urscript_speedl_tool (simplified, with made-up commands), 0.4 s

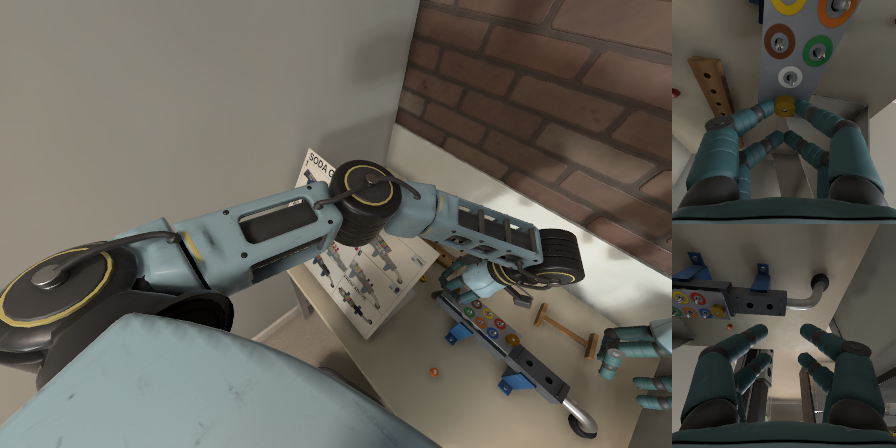R 456 444 35, -25 94 -23, 69 1 -72, 33, tips 19 -24 131, 19 25 131, -19 24 131, -19 -24 131. L 265 524 226, -26 94 22, -63 0 -77, 16, tips 19 16 131, 19 -16 130, -19 -7 127, -19 7 127. Base. Camera 1496, 0 80 61, 100 0 0

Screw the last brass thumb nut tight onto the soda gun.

right: speedl(in_tool([0.000, 0.000, 0.000, 0.00, 0.00, 0.00]), a=5)
right: rq_move(180)
right: set_thumb([0.000, 0.000, 0.000])
right: set_index([0.000, 0.000, 0.000])
right: set_middle([0.000, 0.000, 0.000])
right: set_ring([0.000, 0.000, 0.000])
left: speedl(in_tool([0.010, -0.026, -0.004, 0.62, 0.00, 1.70]), a=5)
left: rq_move(252)
left: set_thumb([0.000, 0.000, 0.000])
left: set_index([0.000, 0.000, 0.000])
left: set_middle([0.000, 0.000, 0.000])
left: set_ring([0.000, 0.000, 0.000])
set_base([0.000, 0.000, 0.000])
